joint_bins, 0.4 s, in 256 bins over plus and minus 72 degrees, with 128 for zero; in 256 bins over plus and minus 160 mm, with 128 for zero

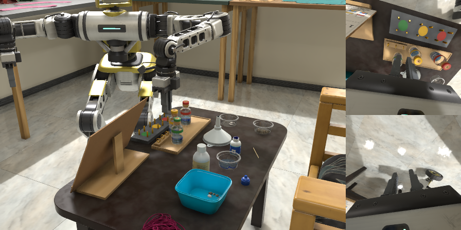R joints 74 77 -63 118 -88 102 -79, 361 -339 173, 0 -1 -100, -86 -51 0, 30. L joints 102 50 -107 94 97 -82 109, 475 259 125, 0 0 -100, -92 40 0, 15. Torso joints 31. Base. Camera 1608 360 586, -92 -7 -39, -7 100 -1

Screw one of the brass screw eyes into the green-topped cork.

128 128 128 128 128 128 128 70 124 127 123 128 126 137 126 34 128 128 128 128
